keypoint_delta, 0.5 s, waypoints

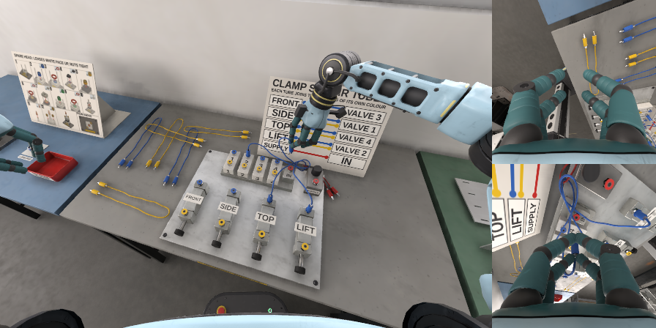R 159 416 411, -21 98 -5, 17 -1 -99, 0, tips 19 -3 132, 19 8 133, -19 10 133, -19 -6 133. L -552 376 304, 12 99 -8, 55 0 83, 25, tips 19 20 131, 19 -20 131, -19 -20 131, -19 20 131. Base. Head -1 52. Camera 610, 0 79 62, 100 0 0

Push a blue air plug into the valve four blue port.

R498551537450483482455483483t500516492i500476487m500476487r500524486 L500500500t500500500i500500501m500500501r500500501 B500500500
